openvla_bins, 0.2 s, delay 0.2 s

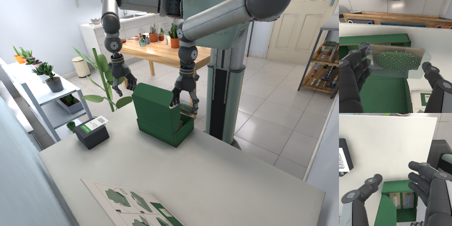R -227 -118 919, 9 81 59, 61 -51 61, 51, tips 0 -36 145, 23 33 147, 0 33 146, -23 33 146. L 66 -31 806, -3 87 49, 71 36 -61, 101, tips 0 63 145, 23 -56 147, 0 -56 146, -23 -57 147. Base. Camera 1386, -9 -81 -58

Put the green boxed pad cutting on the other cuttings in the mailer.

128 128 128 128 128 128 103 128 128 128 128 128 128 128 128 128 128 128 128 103 140 130 129 128 129 174 128 128 128 128 128 128 128 128 128 128 128 128 128 128 128
